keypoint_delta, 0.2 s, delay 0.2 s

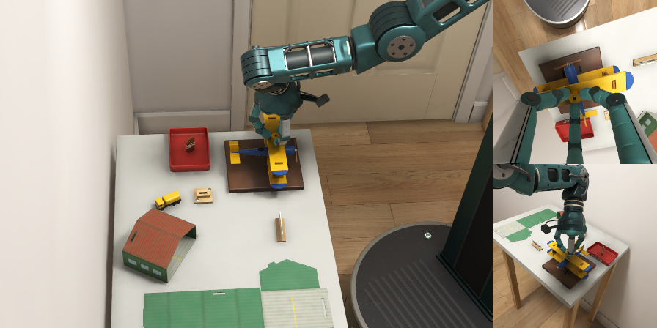R 107 1259 1233, 0 100 0, -66 0 -75, 18, tips 0 -18 151, 15 9 152, -14 8 151. Base. Camera 1362, 3 74 67, 100 -4 0

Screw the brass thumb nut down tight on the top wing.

R501499500463501523538501477t500492500i507504500m492505500 B500500500
